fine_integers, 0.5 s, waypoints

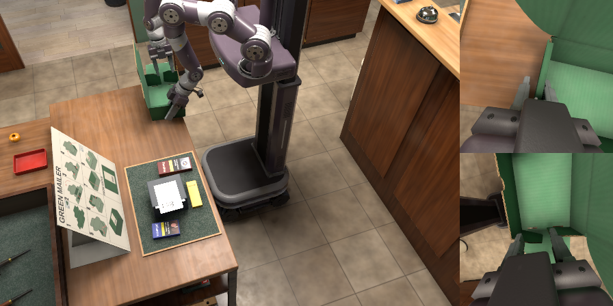R 354 -108 82, -4 21 -98, 100 -2 -5, 54. L 398 103 28, 57 6 -82, -4 -99 -10, 28. Base. Camera 559 1323 1270, -21 -59 -78, -94 33 0
35351,-10800,8237,-21179,-20575,-1754,5415,39790,10315,2823,-29182,1111,-9130,2792,0,0,0

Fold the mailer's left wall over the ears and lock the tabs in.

35466,-10740,7955,-21192,-20540,-1770,5504,39970,9950,3157,-29957,667,-9583,2492,12,-5,3
